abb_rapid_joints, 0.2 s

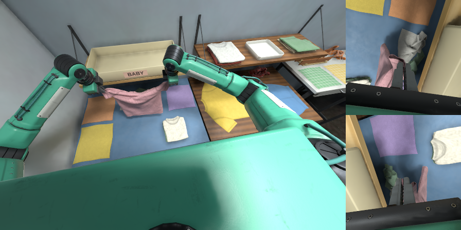R joints 59 27 -62 106 48 -100 -26, 610 -91 364, 33 0 -94, -94 0 -33, 3. L joints 47 47 -43 110 52 -96 -46, 616 286 371, 34 0 -94, 94 1 34, 4. Torso joints 832. Base. Camera 122 -11 846, 49 -9 -87, -18 -98 0
T_ROB_R: MoveAbsJ [59.2,26.7,-62.0,105.8,47.9,-100.3,-26.5], vmax, fine, tool0;
T_ROB_R: g_MoveTo 3.0;
T_ROB_L: MoveAbsJ [47.3,46.7,-43.5,109.9,52.0,-95.6,-45.6], vmax, fine, tool0;
T_ROB_L: g_MoveTo 3.6;
Set_torso [832.2];
Set_base [0.0,0.0,0.0];

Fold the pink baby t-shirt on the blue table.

T_ROB_R: MoveAbsJ [59.4,27.0,-61.9,105.7,47.7,-100.2,-26.7], vmax, fine, tool0;
T_ROB_R: g_MoveTo 0.9;
T_ROB_L: MoveAbsJ [47.7,46.4,-43.5,109.6,51.8,-95.6,-45.9], vmax, fine, tool0;
T_ROB_L: g_MoveTo 1.6;
Set_base [0.0,0.1,0.0];
